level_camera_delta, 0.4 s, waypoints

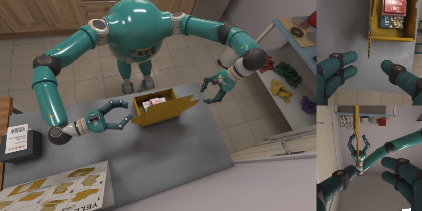R -43 551 216, 90 3 43, -43 8 90, 34, tips 0 -26 146, 12 25 147, -12 25 147. L 302 555 319, -31 95 -8, -34 -2 94, 33, tips 0 25 145, 12 -25 147, -12 -25 147. Base. Camera 798, 14 90 41, 99 -15 0

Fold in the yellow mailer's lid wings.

R547490493518511491501t500500500i500499500m500500500 L500500500500500500501t500500500i500500500m500500500 B500500500
